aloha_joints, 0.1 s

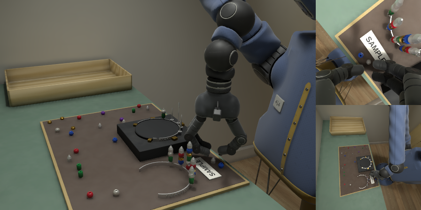R joints 139 7 -105 126 -52 34 -120, 452 137 817, -1 0 -100, 90 -44 0, 17, tips 0 -21 158, 15 19 160, -15 19 160. Torso joints 336. Base. Camera 767 856 1262, -20 -91 -37, -98 22 0
[2.420, 0.122, -1.840, 2.200, -0.916, 0.586, -2.099, 0.11, 0.000, -0.021, 0.158, 0.015, 0.019, 0.160, -0.015, 0.019, 0.160, 0.336, 0.000, 0.000, 0.000]

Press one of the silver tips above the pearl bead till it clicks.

[2.417, 0.122, -1.842, 2.200, -0.915, 0.583, -2.107, 0.11, 0.000, -0.021, 0.158, 0.015, 0.019, 0.160, -0.015, 0.018, 0.160, 0.336, 0.000, 0.000, 0.000]
